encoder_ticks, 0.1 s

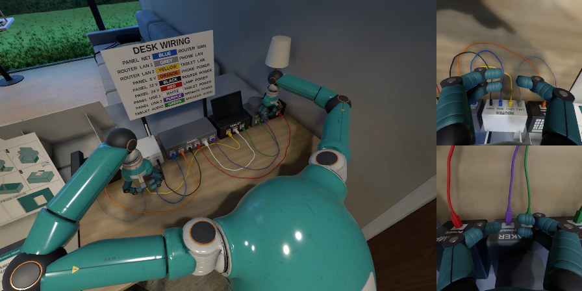R joints 103 86 -62 86 96 -95 -63, 561 -397 71, 2 0 -100, 2 100 0, 23, tips 0 -21 129, 12 19 131, -12 19 131. L joints 111 104 -52 126 118 -102 -37, 377 311 163, 0 0 -100, 2 100 0, 20, tips 0 19 129, 12 -18 131, -12 -18 131. Torso joints 333. Base. Camera -63 269 754, 60 -34 -72, -50 -87 -1
3223,3027,1340,3028,3144,968,1330,23,0,-21,129,12,19,131,-12,19,131,3311,3232,1461,3485,3386,893,1632,20,0,19,129,12,-18,131,-12,-18,131,333,0,0,2048

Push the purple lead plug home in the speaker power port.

3179,3054,1343,3088,3117,1051,1371,23,0,-20,129,12,20,131,-12,19,130,3310,3232,1460,3485,3386,892,1632,21,0,19,129,12,-18,131,-12,-18,131,333,0,0,2048
